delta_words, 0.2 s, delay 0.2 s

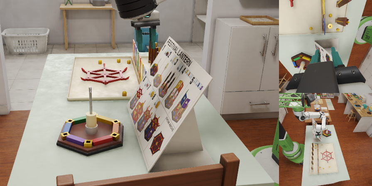R 34 338 1234, 8 99 -8, 96 -5 28, 39. Base. Camera 557, 1 39 92, 100 -2 0

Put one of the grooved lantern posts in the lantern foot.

R right 66 down 19 away 74 tipaway 3 cw 6 tipleft 3 B500500500
